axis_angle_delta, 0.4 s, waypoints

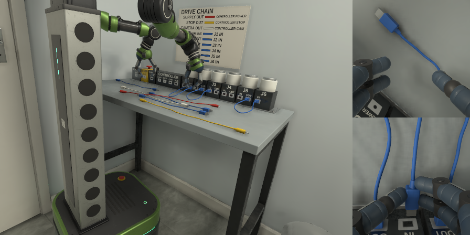R 434 -114 873, 1 12 -99, -34 94 11, 8, tips 0 -13 144, 12 12 145, -12 14 146. L 315 138 903, 16 -8 -98, -75 64 -18, 47, tips 0 33 146, 12 -31 147, -12 -31 147. Base. Camera -381 -884 1062, 65 69 -32, 74 -66 8

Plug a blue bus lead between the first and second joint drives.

right position: 0.2 0.0 -0.3; rotation: 0.86 -0.45 -0.24 0.3; gripper: 0.0; thumb: 0.0 1.3 -0.5; index: 0.0 -0.9 -0.3; middle: 0.0 -1.3 -0.5
left position: -0.1 0.1 0.0; rotation: 0.28 0.51 0.82 0.5; gripper: 4.6; thumb: 0.0 0.0 0.0; index: 0.0 0.0 0.0; middle: 0.0 0.0 0.0
base: 0.0 0.0 0.0
